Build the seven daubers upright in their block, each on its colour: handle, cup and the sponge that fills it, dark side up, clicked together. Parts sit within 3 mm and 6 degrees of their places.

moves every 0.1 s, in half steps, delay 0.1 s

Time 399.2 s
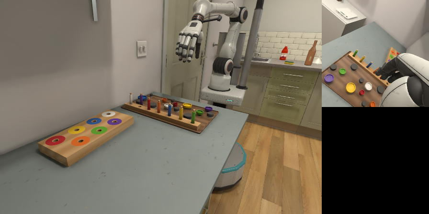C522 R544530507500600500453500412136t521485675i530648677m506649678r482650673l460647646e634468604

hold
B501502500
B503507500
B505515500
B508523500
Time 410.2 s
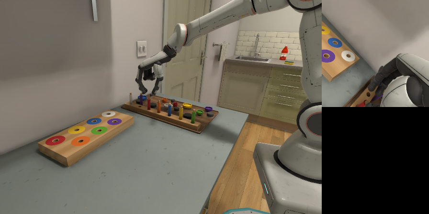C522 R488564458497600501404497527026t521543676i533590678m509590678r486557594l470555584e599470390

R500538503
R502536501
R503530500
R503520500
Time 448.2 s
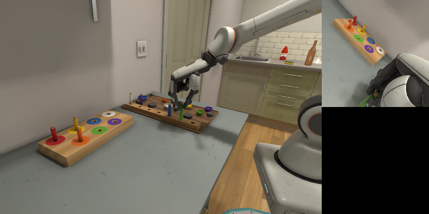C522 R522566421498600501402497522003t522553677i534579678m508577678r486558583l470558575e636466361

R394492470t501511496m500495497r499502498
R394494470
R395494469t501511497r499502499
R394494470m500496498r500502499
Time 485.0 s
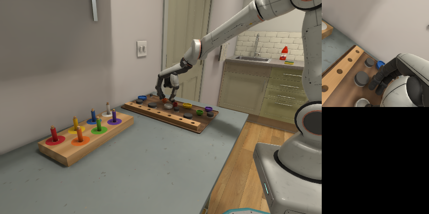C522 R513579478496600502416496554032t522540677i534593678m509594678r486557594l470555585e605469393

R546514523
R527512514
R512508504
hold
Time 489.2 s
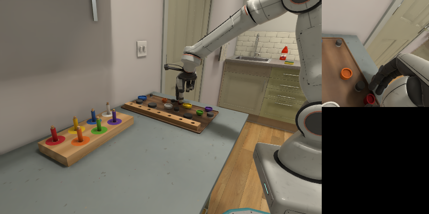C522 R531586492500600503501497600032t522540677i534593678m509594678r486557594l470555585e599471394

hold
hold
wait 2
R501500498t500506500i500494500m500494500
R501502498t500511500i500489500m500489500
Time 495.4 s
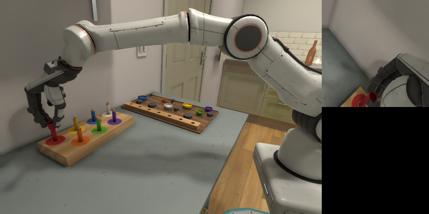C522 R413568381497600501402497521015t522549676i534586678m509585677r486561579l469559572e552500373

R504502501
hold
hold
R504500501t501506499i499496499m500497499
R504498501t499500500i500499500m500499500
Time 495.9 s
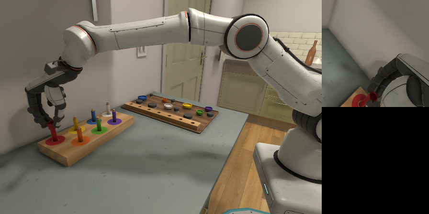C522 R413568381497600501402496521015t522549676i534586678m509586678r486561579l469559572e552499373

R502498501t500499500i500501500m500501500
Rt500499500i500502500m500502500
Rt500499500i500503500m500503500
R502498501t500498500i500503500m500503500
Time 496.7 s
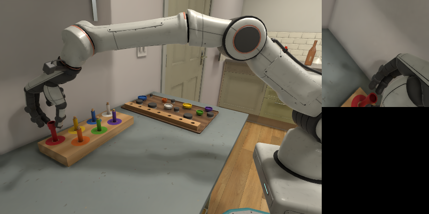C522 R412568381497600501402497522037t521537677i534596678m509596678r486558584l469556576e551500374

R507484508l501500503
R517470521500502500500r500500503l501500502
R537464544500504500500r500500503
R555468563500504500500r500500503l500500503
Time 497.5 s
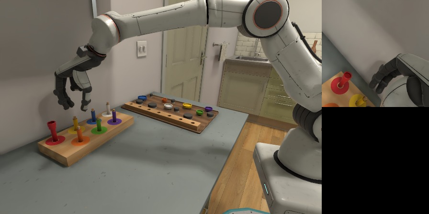C522 R428560401496600501404496527041t521535677i534598678m509598678r486557593l469555584e564487379

R572502587500510497500
R570502585501510498500
R573504585501512498500
R573506585501512498500
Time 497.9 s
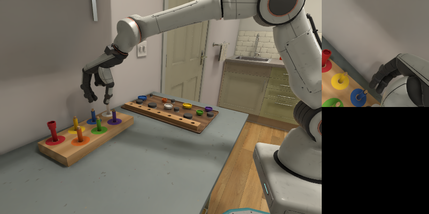C522 R443561420496600501406496535041t521535677i534598678m509598678r486557593l469555585e575479384

R570510585501512498500
R569510584501512498500
R572512584500512497500
R570514583500512497500
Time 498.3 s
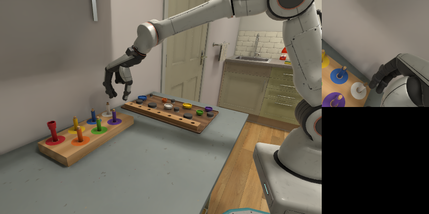C522 R458563438496600501410496543041t521535677i534598678m509598678r486557593l469555585e584475387

R570516583501512498500
R572516584501512498500
R571518581501512498500
R570520583501512498500
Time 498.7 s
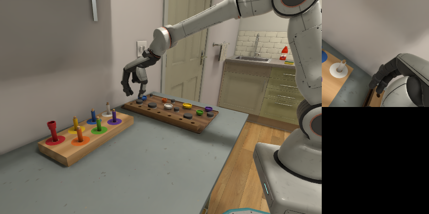C522 R473567456497600501414497551041t521535677i534598678m509598678r486557593l469555585e589473391

R570520583501510498500
R570522583503510500500
R571524581502510501500
R570526580500510500500
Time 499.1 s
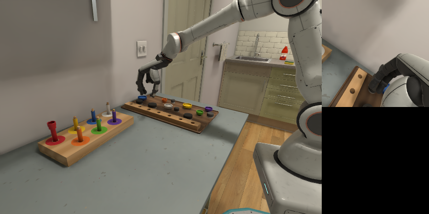C522 R488572475497600502418496558041t521535677i534598678m509598678r486557593l469555585e593473395

R570526580501508498500
R565528576501506498500
R558526565501506498500
R546522551503506500500
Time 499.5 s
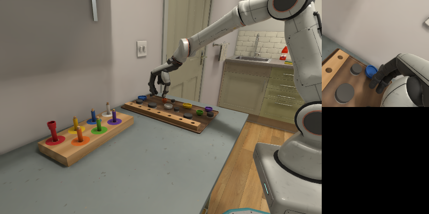C522 R502579492497600501422497562041t521535677i534598678m509598678r486557593l469555585e595475402

R533516536
R521512522
R509504507
hold
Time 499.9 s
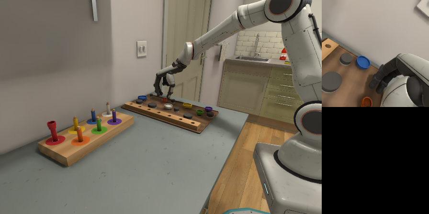C522 R508582499497600502423496563041t521535677i534598678m509598678r486557593l469555585e596476406

R501498498
hold
R501500498t500502500i499498500m500498500
R505506494t500504499i499497499l501500499
R506514492t500502500i500498500l501500500
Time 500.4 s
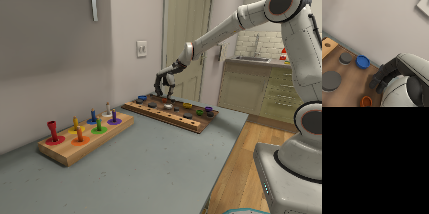C522 R508582499497600503423496563041t521535677i534597678m509597678r486557593l469555585e596476406

R505520494
R502522497
R502518497
R501510498
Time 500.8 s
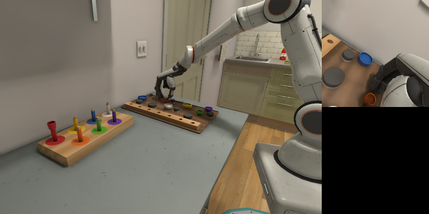C522 R509587498497600503423496563037t521537677i534596678m509596678r486557593l470555585e595477407

hold
hold
hold
hold
R501500498t500502500i500497500m500498500
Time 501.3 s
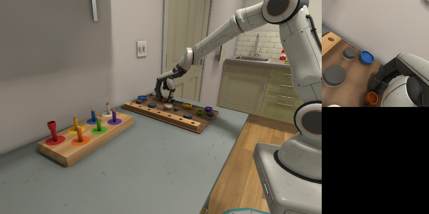C522 R509588498497600503423496563037t521537677i534596678m509596678r486557593l470555585e595477407

Rt500508500i500491500m500492500
Rt500511500i500487500m500488500
Rt500511500i500494500m500489500
Rt500499500i499499500m500499500
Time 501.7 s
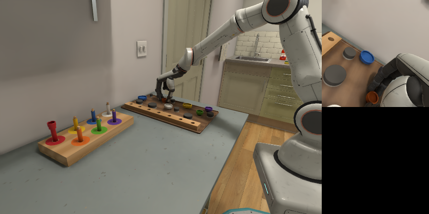C522 R508589498497600503423496563023t521543677i534587679m509587678r486557593l470555585e595477407

R501500498t501506497i499496498m500499498r500500499l500500499
Rt501511496i499493498m500496497r500500496l500500496
R501496498t501512497l501500496
R499480492r500500496l501501496
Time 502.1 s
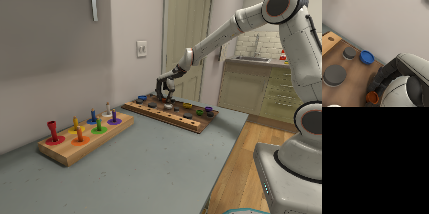C522 R508589498497600503423496563022t521544676i534587678m509587678r486557591l470556582e595477407

R492464484r500500496l501501496
R477452462500498500500t501511497r499500496
R462450438498496499500t501512497i498493498m499495498r499501496l500501497
R451450419498494499500t501513497r500501496l500501497
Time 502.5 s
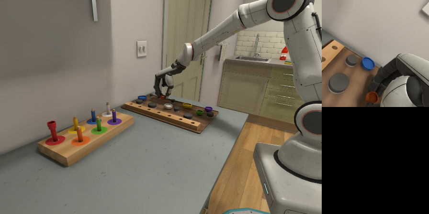C522 R505581493497600502422496563021t521544676i534587679m509587678r486557586l470557578e596475404

R446456413500492500500t501514496i498492497m499494498r500501496l500501497
R443464410500490500500m500494498r500501496l500501497
R443468410498488499500t502514496l500501497
R443472410497488500500r499502498l500501498
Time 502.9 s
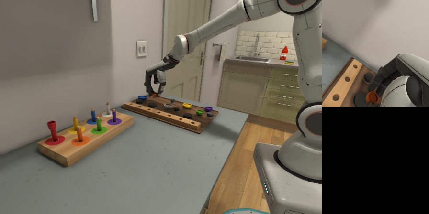C522 R493573474498600503419496558021t521544676i534587678m508587678r486558581l469558574e597472395

R444474409499488502500
R443476407499488502500
R443476407499488502500r500502499
R443480410497486500500
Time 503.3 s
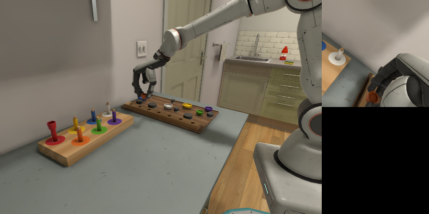C522 R481567454497600502414496551021t521544676i534587678m509587678r486560580l469559573e596470388

R443480407497486500500
R443484407499486502500
R443484407499486502500
R443486407499488502500
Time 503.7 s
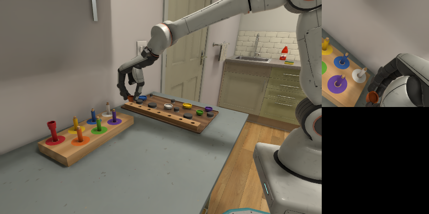C522 R468564434497600502409497541021t521544676i534587678m509587678r486561579l469559572e593470384

R443488407499488502500
R443490407499486502500
R443490410499488502500
R443492407499488502500
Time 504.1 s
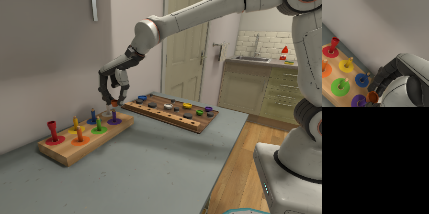C522 R455562414497600502405497533021t521544676i534587678m509587678r486561579l469559572e588472381

R443494407499488502500
R444498409499490502500
R445500411499492502500
R453504423499494502500
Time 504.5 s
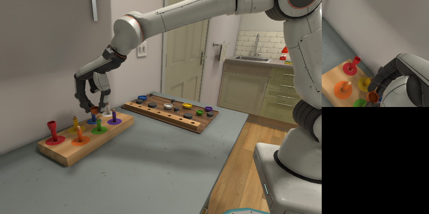C522 R443561393497600502403497525021t521544676i534587678m509587678r486561579l469559572e579476377

R463508441499494502500
R477510462
R487510477
R496506492
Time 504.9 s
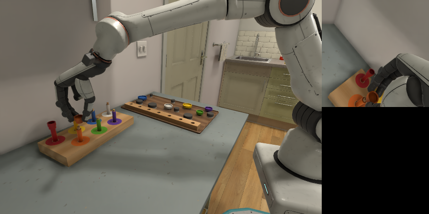C522 R435563381498600502403497522021t521544676i534587678m509587678r486561579l469559572e572480373

hold
R503498502
R504498501499500502500
hold
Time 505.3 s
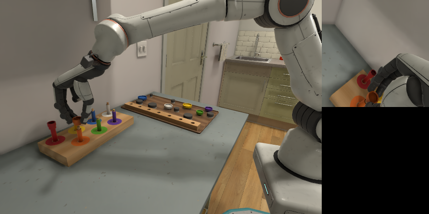C522 R435564380497600501402497522021t521544676i534587678m509587678r486561579l469559572e572481373

R502496501
hold
R499502504
R499510507
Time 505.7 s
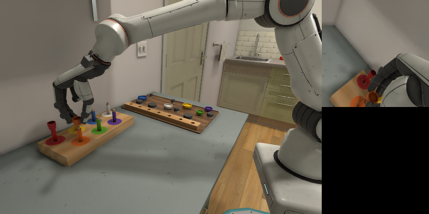C522 R435564380496600501403496522021t521544676i534587678m509587678r486561579l469559572e572480373

R498514506t500514496
R500514503
R503514500
R504514501
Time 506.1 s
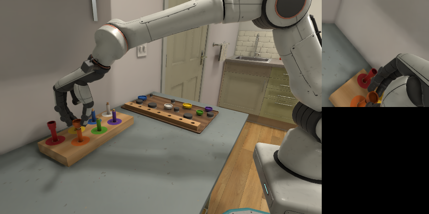C522 R434567381497600501403496522021t520544676i534587678m509587678r486561579l469559572e571481373

R502508501
R502502501
hold
hold
R503498500t502511497i499494498m500495498
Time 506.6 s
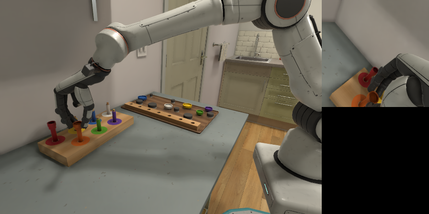C522 R434569381496600501403496522021t520544676i534586678m509587678r486561579l469559572e570481373

R503496500t501504499i500498499m500498499
R502496501t500499500i500501500m500501500
Rt500499500i500501500m500502500
Rt500498500i500502500m500502500
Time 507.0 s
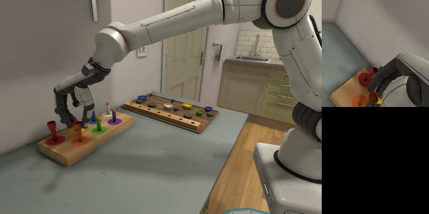C522 R434569381497600501403496522023t520543676i534588678m509588678r486561579l469559572e570481373

R499496502t500498500i500503500m500502500
Rt500495500i500507500m500506500r500499502l500499502
R499498502t501490500i500511500m500511500
R499498502t501492500r500497508l501497507
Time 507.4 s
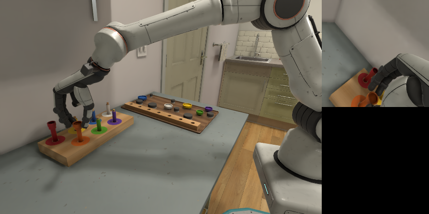C522 R434568381497600501403496522032t520539676i534593678m509593678r486560581l469558573e570482373

R498494503r500498505l501498505
R505480506r500496506
R517466511500502500500r500498505l501498504
R545460527500506500500
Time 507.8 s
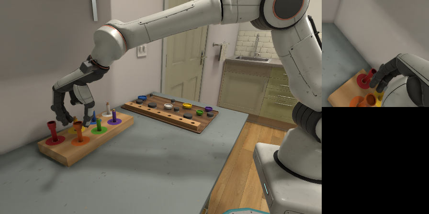C522 R434566382497600501403496522046t521532676i534600678m509601678r486556588l469556579e570482373

R572468544500510500500r500500503l501499503
R590478557500514500500r500501502l501500502
R594490558498516499500r500501502
R596500559500518497500r500501502l500501502
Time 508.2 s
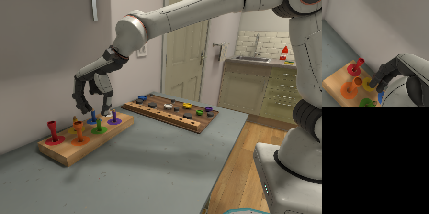C522 R449560392496600501405495530047t521532676i534600678m509601678r486556592l470554583e582474375

R597504561500520497500
R599506562500520497500
R597508561501522498500
R597510561502524497500
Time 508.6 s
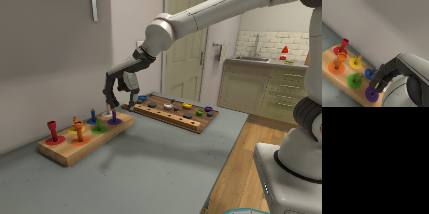C522 R469561405495600501410496544047t521532676i534600678m509601678r486557594l470555584e599468375

R596512559501524496500
R596514559500524497500
R596516559500526497500
R596516559502526497500
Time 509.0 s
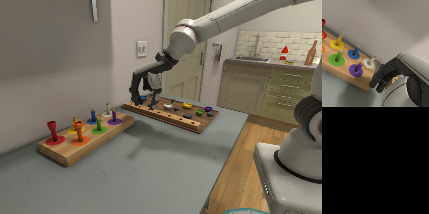C522 R490564418496600501420496559047t521532676i534600678m509601678r486557594l470555584e613465374

R596518559502524497500
R596518559501524496500
R594520561501524496500
R593522560501524498500
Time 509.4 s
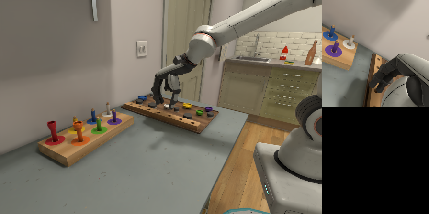C522 R510568431497600502432496573047t521532676i534600678m509601678r486557594l470555584e624464371

R593522560501522498500
R596524559502522497500
R594526558501520496500
R591528558500518497500
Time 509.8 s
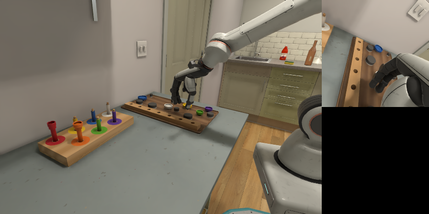C522 R530573444497600502445496583047t521532676i534600678m509601678r486557594l470555584e630465366

R590528557501516498500
R579526549502514497500
R563524539502510497500
R542518528
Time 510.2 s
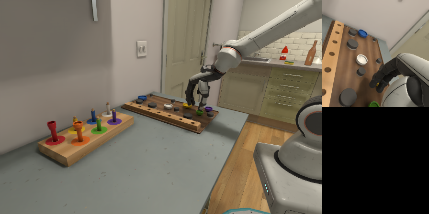C522 R547579455497600502454497589047t521532676i534600678m509601678r486557594l470555584e631465363

R529514518501504498500
hold
R505502504
hold
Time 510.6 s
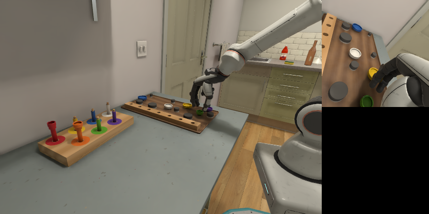C522 R552582458498600502456497590047t521532676i534600678m509601678r486557594l470555584e630465363

hold
hold
hold
hold
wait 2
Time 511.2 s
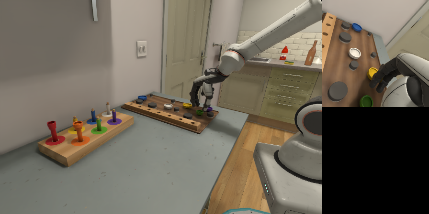C522 R552582458498600503456497590047t521532676i534600678m509601678r486557594l470555584e630465363

R501508498t500501500
R502518494t501506499i499497499m500497499r500500499l501500499
R504524495t500501500i499499500m500499500r499500500l501500500
R501522498t501506499i499497499m500497499r500500498l500500499
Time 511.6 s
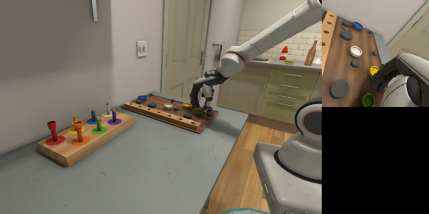C522 R553585458498600503456497590042t521535676i534599677m509599677r486557593l470555584e629465363

R500518500t500499501i500500501m500500501r500500501l500500501
R500514500t500502500m500499500r500501500l500501500
Rt499497501m500500501r500500501l500500501
hold
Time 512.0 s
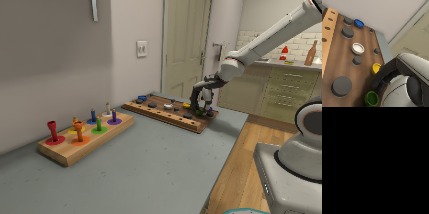C522 R553588458498600503456497590041t522536676i533598678m509598678r486557593l470556584e628464366

Rt500498500
Rl501500500
R501500498t500504500i500496500m500497500
R501502498t500510500i500491500m500491500
R500502500t500512500i500487500m500487500
R500502500t500501499i500498499m500499499
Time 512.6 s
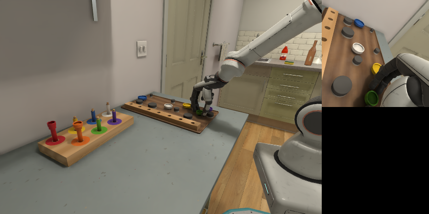C522 R553589458498600503456497590035t521538677i533595678m509595678r486557594l470555585e628464366

Rt501505498i500498498m500499498r500500498l500500499
Rt501512497i499496498m500498498r500500496l501500496
Rt502515496i499493498m500494498r500500496
Rt501513497r500500496l501501496
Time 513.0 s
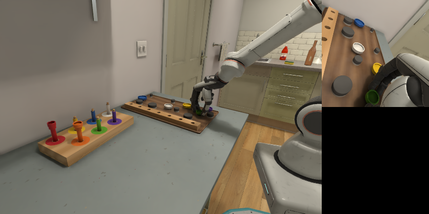C522 R553589458498600503456497590028t521542676i534591678m509591677r486557592l470555583e627464366

R500496500i499491498m500493498r500500496l501501496
R494484498r500500496
R483468492500498500500r500501496l500501497
R462456480500494500500t502513497i498493498r500501496l500501497
